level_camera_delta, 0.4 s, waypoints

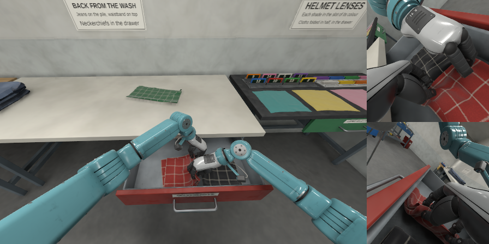R 52 537 253, -27 96 0, -96 -27 -2, 0, tips 15 44 122, 25 54 125, 4 54 124. L 50 536 346, -22 98 -1, -98 -22 -2, 0, tips 18 -42 123, 25 -56 125, 5 -56 124. Base. Head 0 42. Camera 1277, 0 67 74, 100 0 0

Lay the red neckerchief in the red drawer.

R506508501500500503500t503524488i494483492m501492496 L507509501500500502500t501477488i495518492m500507497 B500500500 E500501
